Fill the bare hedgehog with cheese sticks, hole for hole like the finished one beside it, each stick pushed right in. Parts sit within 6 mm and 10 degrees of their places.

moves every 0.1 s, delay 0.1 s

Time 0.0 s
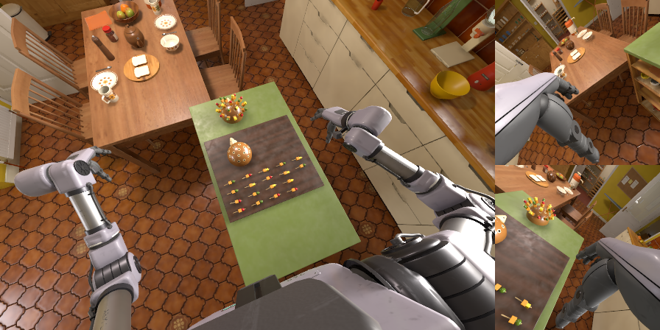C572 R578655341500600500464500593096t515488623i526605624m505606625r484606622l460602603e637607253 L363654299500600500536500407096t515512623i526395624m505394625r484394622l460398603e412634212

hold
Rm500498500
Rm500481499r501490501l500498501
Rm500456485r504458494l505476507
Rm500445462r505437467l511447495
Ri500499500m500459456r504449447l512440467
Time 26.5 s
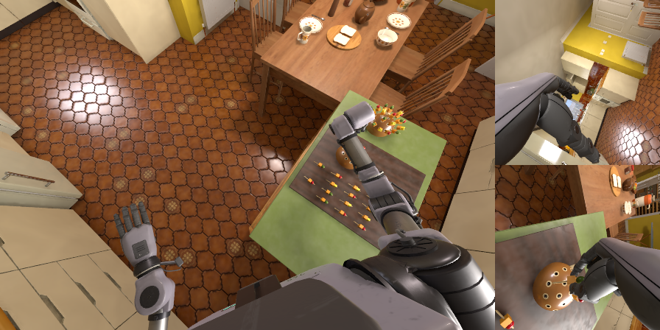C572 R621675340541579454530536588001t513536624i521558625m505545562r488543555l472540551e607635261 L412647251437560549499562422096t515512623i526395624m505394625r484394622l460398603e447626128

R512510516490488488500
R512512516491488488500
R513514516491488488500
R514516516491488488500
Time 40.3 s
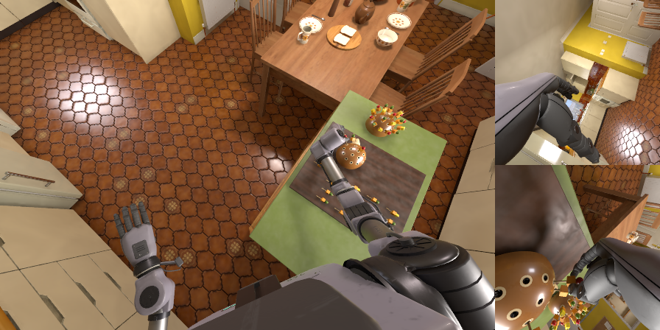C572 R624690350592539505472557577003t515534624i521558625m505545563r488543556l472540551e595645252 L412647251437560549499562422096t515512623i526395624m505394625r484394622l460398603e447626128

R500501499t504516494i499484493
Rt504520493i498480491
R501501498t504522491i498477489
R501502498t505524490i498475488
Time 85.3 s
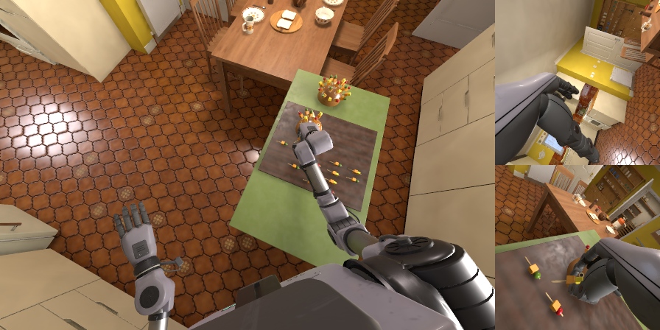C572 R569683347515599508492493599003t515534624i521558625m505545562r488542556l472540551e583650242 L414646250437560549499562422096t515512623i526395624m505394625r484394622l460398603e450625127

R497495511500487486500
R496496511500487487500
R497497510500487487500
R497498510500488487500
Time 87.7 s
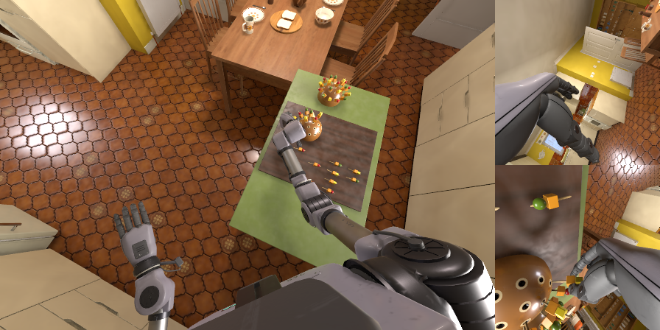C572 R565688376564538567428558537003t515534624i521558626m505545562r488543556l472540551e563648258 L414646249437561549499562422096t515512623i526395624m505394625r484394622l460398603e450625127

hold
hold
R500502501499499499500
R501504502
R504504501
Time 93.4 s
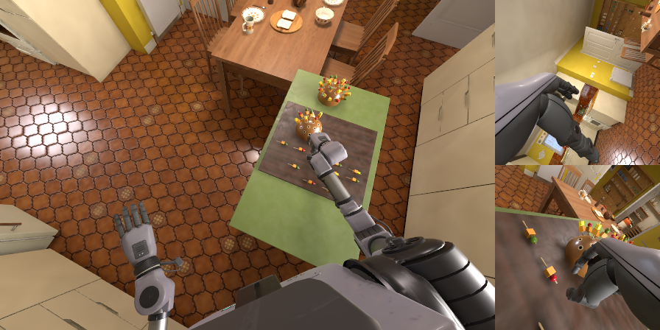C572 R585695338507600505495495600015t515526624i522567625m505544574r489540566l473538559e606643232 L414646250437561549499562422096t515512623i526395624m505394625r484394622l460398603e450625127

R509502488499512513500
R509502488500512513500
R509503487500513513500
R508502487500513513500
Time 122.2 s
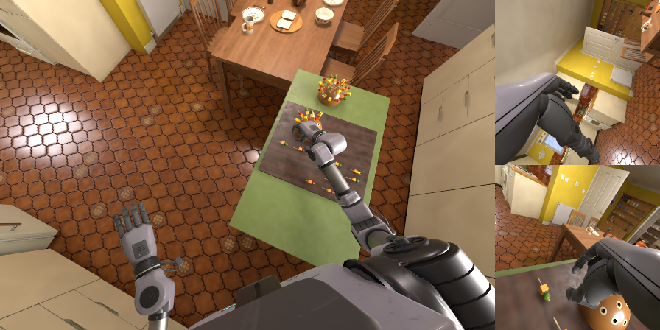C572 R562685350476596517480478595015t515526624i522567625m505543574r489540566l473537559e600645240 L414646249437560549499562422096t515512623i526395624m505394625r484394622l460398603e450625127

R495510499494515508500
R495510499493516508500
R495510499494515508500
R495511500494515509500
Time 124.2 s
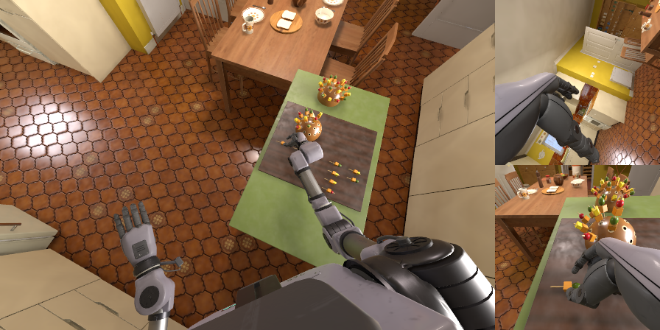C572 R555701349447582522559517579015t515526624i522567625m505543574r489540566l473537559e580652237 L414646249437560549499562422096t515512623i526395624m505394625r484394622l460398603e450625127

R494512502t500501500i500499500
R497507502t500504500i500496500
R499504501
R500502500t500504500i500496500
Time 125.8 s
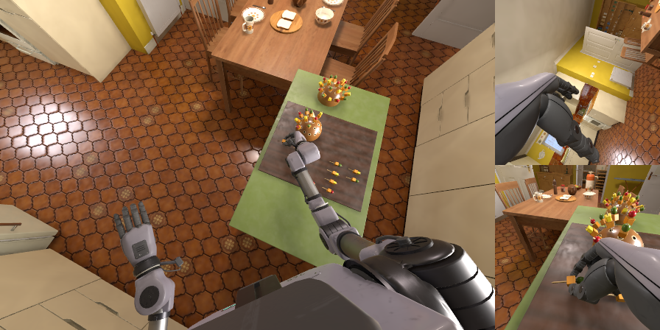C572 R554699350457588521545501589002t514534624i521558625m505543568r489540561l473538555e578652237 L414646250437560549499562422096t515512623i526395624m505394625r484394622l460398603e450625127

R499488501506486488500
R499487501506486489500t503511497m500500497r500501497l500501498
R499488501507486489500
R499488501507486489500
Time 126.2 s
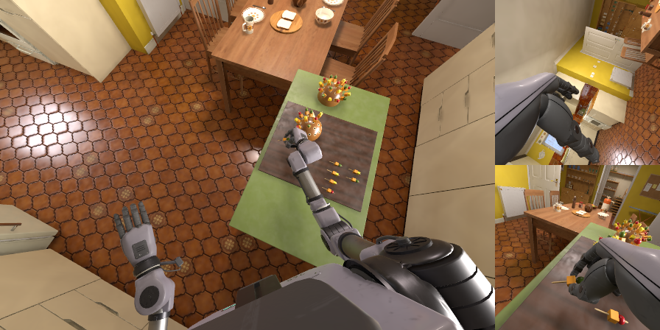C572 R554693350468592522524486596002t514534624i521558625m505543565r488541558l473538553e580652236 L414646249437561549499562422096t515512623i526395624m505394625r484394622l460398603e450625127

R498488501506487489500m500501498r500501499l500501499
R499489501506487489500
R498489501507486488500
R499490501507486488500m500501499r500501499l500501499
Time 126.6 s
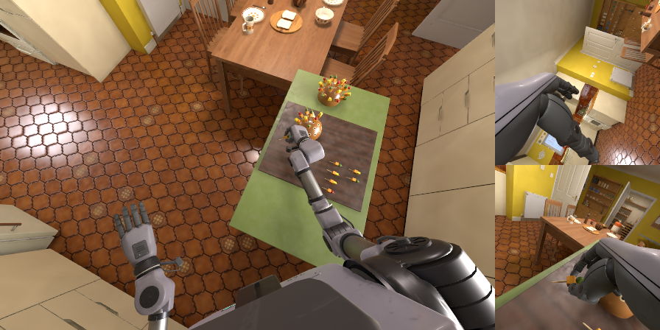C572 R553688351480595526500474597002t515534624i521558625m505544563r488542557l472539552e581651235 L414646249437561549499562422096t515512623i526395624m505394625r484394622l460398603e450625127

R499490501506486489500
R499491500506487489500
R499492500507487489500
R498493500507486489500
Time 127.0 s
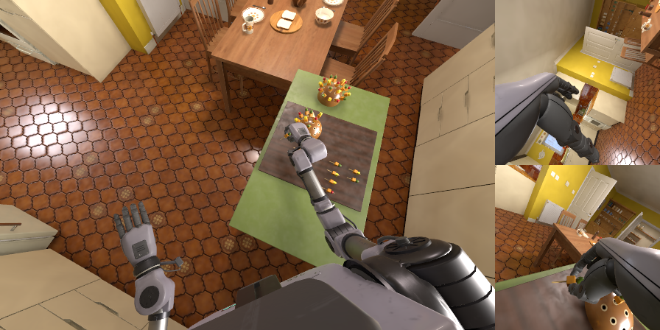C572 R553684351491594532475466591003t515534624i521558625m505545562r488543556l472540551e583651235 L414646249437560549499562422096t515512623i526395624m505394625r484394622l460398603e450625127

R499493500506486489500
R499493500506487489500
R499494500507486488500
R499495500507486488500
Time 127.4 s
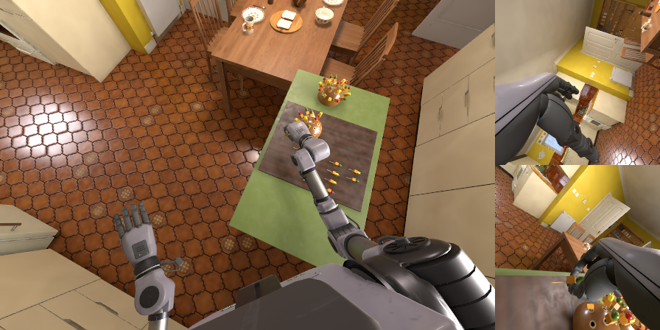C572 R553681351500591541451464580003t515534624i521558625m505545562r488543556l472540551e585651235 L414646249437560549499562422096t515512623i526395624m505394625r484394622l460398603e450625127

R500496500506487489500
R500497499506487489500
R500498499507486489500
R501498499507486489500
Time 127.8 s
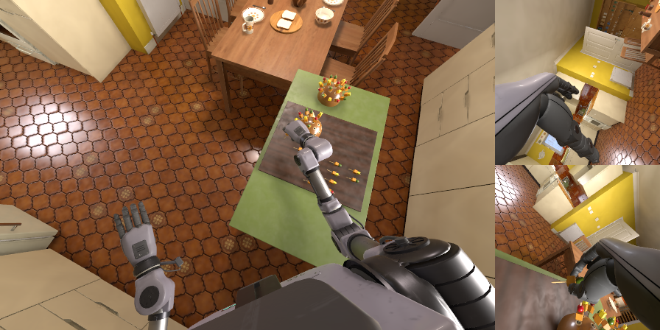C572 R553680351506586550430467564003t515534624i521558625m505545562r488543556l472540551e588650235 L414646249437560549499562422096t515512623i526395624m505394625r484394622l460398603e450625127

R502499499507486488500
R501500500506487489500
R502501500506487489500
R503501500507486488500
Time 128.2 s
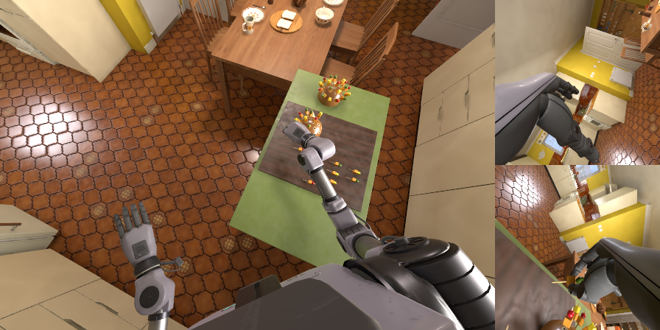C572 R554679352509579560414476545003t515534624i521558625m505545562r488543556l472540551e592649236 L414646250437560549499562422096t515512623i526395624m505394625r484394622l460398603e450625127

R504502499507486488500
R504502499507486489500
R505503499506487489500
R506504500507486489500
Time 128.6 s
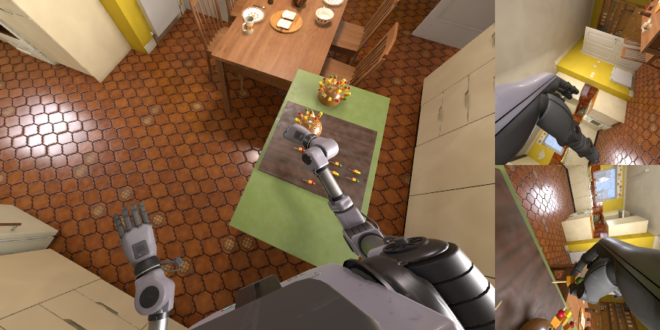C572 R556680352509571570404488524003t515534624i521558625m505545562r488543556l472540551e597647236 L414646249437561549499562422096t515512623i526395624m505394625r484394622l460398603e450625127

R507505500507486489500
R508505500507487489500
R509505499507486488500
R509506500506486488500
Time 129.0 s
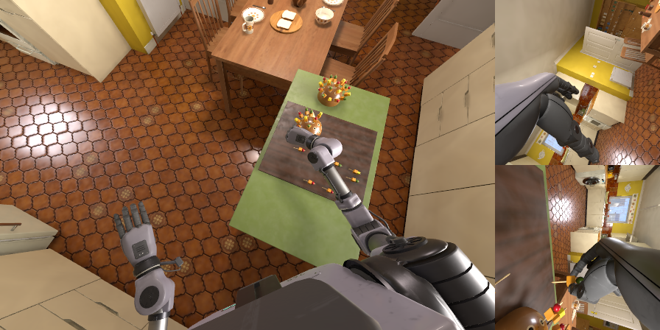C572 R559682352505561579400504503003t515534624i521558625m505545562r488543556l472540551e604644238 L414646249437561549499562422096t515512623i526395624m505394625r484394622l460398603e450625127

R511506500506486489500
R511506501507486489500
R512506500507486489500
R512506500507486489500
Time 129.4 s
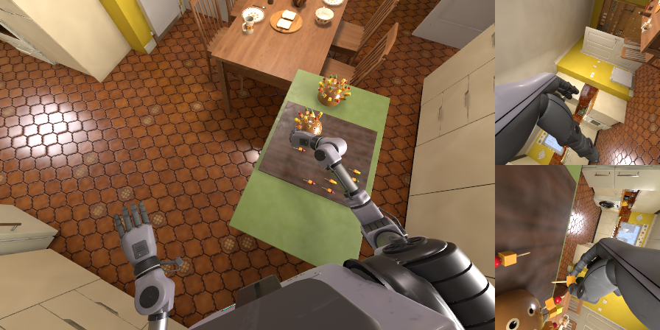C572 R563684352497553585404521483003t515534624i521558625m505545562r488543556l472540551e610640240 L414646249437561549499562422096t515512623i526395624m505394625r484394622l460398603e450625127

R512506500507486489500
R512507500507486489500
R512506501507486489500
R512505501507486489500t504511497
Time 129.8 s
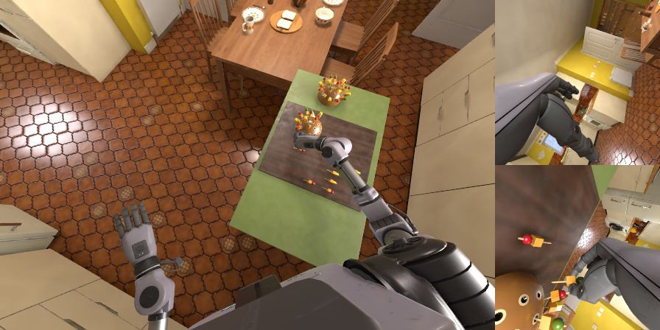C572 R568687352487544589414540467003t515534624i521558625m505545562r488543556l472540551e615637242 L414646249437561549499562422096t515512623i526395624m505394625r484394622l460398603e450625127

R511504501507486489500
R509504500507486488500
R507503500506487489500
R504501500504492494500
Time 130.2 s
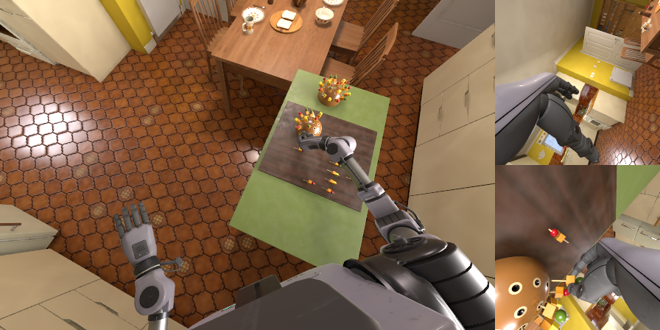C572 R572688352475539589430557456003t516534624i521558625m505545562r488543556l472540551e617634245 L414646249437561549499562422096t515512623i526395624m505394625r484394622l460398603e450625127

hold
hold
hold
R499501501502501498500t501512497
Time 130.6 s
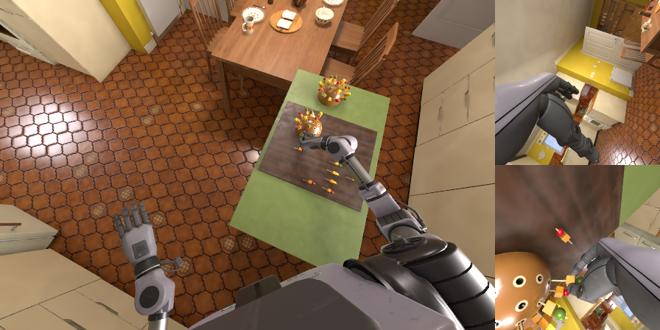C572 R572688352473538589432558455003t516534624i521558625m505545562r488543556l472540551e617634245 L414646249437560549499562422096t515512623i526395624m505394625r484394622l460398603e450625127

R500502503503501496500
R502504504
R504504505501500499500
R503503503501500500500
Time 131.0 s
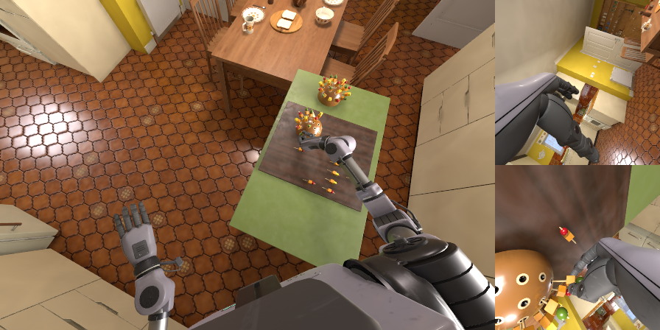C572 R573689354475536590434562457002t515534624i521558625m505545562r488543556l472540551e615636245 L414646250437560549499562422096t515512623i526395624m505394625r484394622l460398603e450625127

hold
Rt503514495i499485494
Rt504516494i499483493
R501500501t504520492i498479491
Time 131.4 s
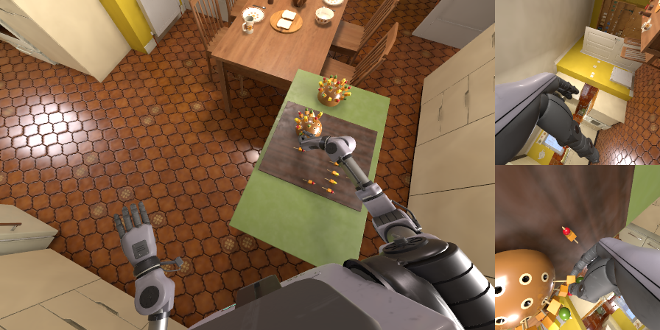C572 R573690354475535590434562458002t515535624i521558625m505545562r488543556l472540551e615636245 L414646249437560549499562422096t515512623i526395624m505394625r484394622l460398603e450625127

R502501502t504522491i498477489
R503502503t505524489i498474487
R504503504t505524490
R506503505t506523490
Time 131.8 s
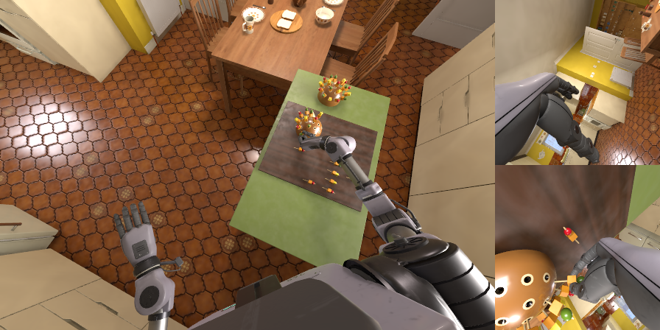C572 R574690355475536590434562457000t513537623i521558625m505545562r488543556l472540551e615636246 L414646249437560549499562422096t515512623i526395624m505394625r484394622l460398603e450625127

R507504506
R507504507
R505502506
hold
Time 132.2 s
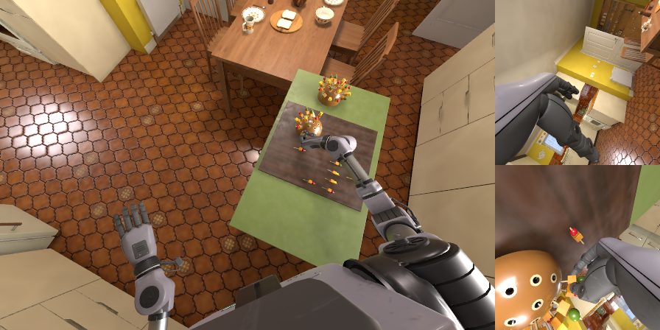C572 R575692356475535590434562457000t513537623i521558625m505545562r488543556l472540551e615635247 L414646249437560549499562422096t515512623i526395624m505394625r484394622l460398603e450625127

hold
R502500502t504511496i499486495
R501500501t501500500i500499500
Rt500499500i500501500
R499500501
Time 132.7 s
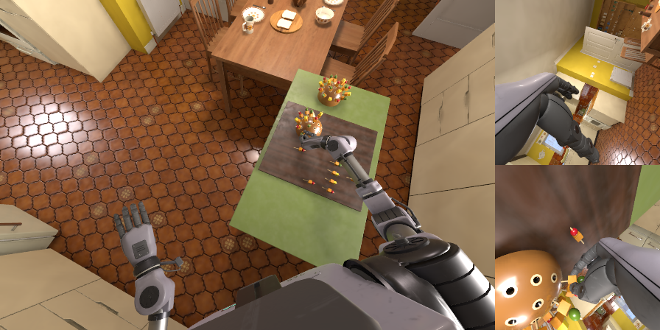C572 R576692356475535590434562457002t513535623i522560626m505545562r488543556l472540551e615635247 L414646249437560549499562422096t515512623i526395624m505394625r484394622l460398603e450625127

R498500500t501500500i500500499
R498499498t500499500
R499498496t500496500i500504500m500500501
R500497493t501494500i500505500m500499505r500498505l500499504
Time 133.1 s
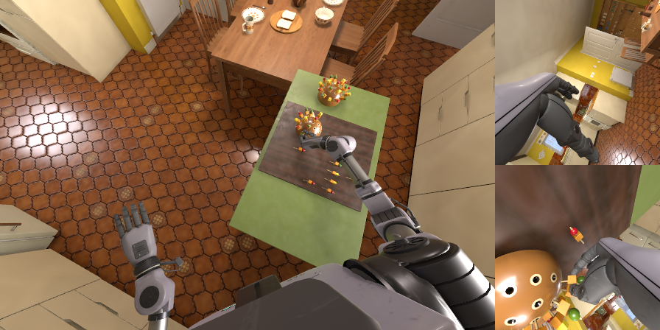C572 R575692356475535590434562458005t513533624i522561625m505545562r488543556l472540551e615635246 L414646250437560549499562422096t515512623i526395624m505394625r484394622l460398603e450625127

R502495489t502495500m500499506r500499505l501497505
R502494486499501500500t502497501i500501500m500500506r500499505l501498506
R500494488497505503500m500500506r500499505l500499504
R497495492494509505500t500498500i500502500m500500505r500499505l500500503
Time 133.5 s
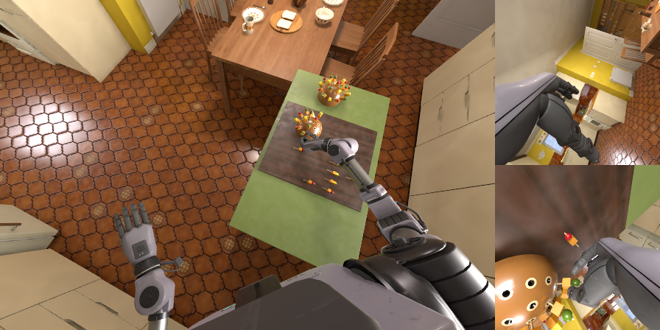C572 R576689351477536590433562458012t515528624i522565625m505544569r488541561l473538557e620633242 L414646249437561549499562422096t515512623i526395624m505394625r484394622l460398603e450625127

R496496495491512507500t500498500m500499504r500499504l500500502
R495496497491514508500
R494495498491515509500l500500501
R493494498491514509500
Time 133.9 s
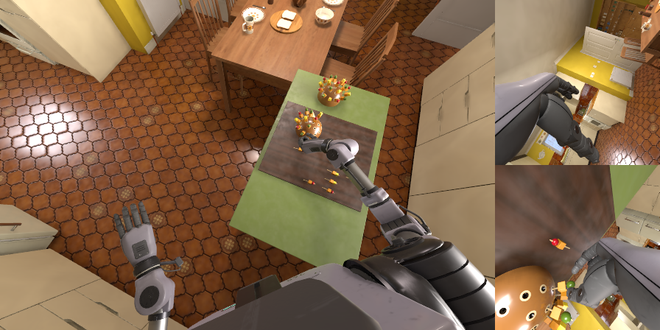C572 R574688349489546588420549465014t515526624i522567625m505543574r489540566l473538559e619634240 L414646250437561549499562422096t515512623i526395624m505394625r484394622l460398603e450625127

R494493499491514509500
R494492500491514509500
R494491501491514509500
R494491503491514509500
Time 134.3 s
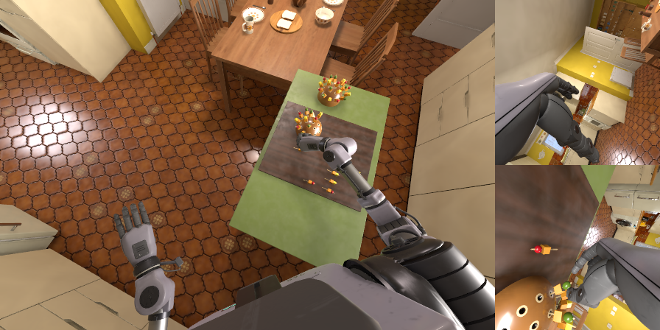C572 R572685348501557582408533478015t515526624i522567625m505543574r489540566l473538559e617635240 L414646249437560549499562422096t515512623i526395624m505394625r484394622l460398603e450625127

R494491505491514509500
R495491506492514509500
R495491506492514510500
R495491506492514510500
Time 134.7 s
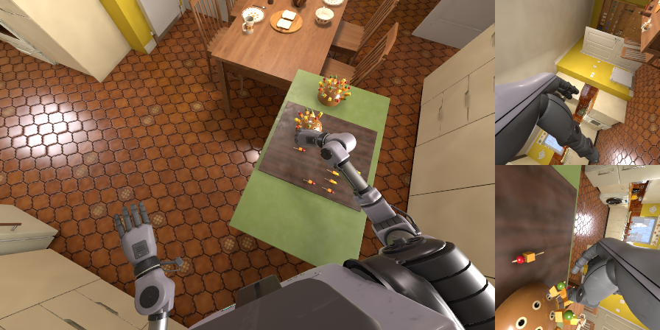C572 R570681350509568573402517495015t515526624i522568625m505543574r489540566l473538560e614637242 L414646249437560549499562422096t515512623i526395624m505394625r484394622l460398603e450625127

R496491506492514509500
R496492506492514510500
R497493505493514510500
R498493504493514510500
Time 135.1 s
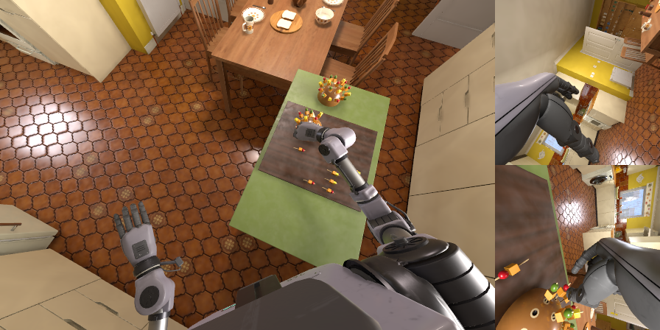C572 R568678352512578561401503515015t515526624i522568625m505543574r489540566l473538560e612638244 L414646250437560549499562422096t515512623i526395624m505394625r484394622l460398603e450625127

R498493504493513509500
R499494503492514509500
R499496502493514509500
R500496502493514510500
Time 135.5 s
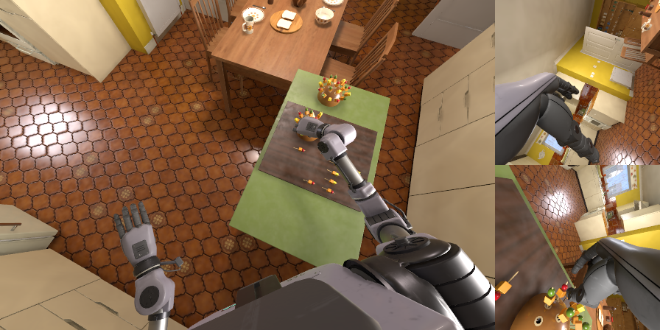C572 R568676353512586549407492536015t515526624i522568625m505543574r489540566l473538560e610639246 L414646250437560549499562422096t515512623i526395624m505394625r484394622l460398603e450625127

R501497501493514510500
R501499501493514509500
R500501499493514509500
R501501499493514509500
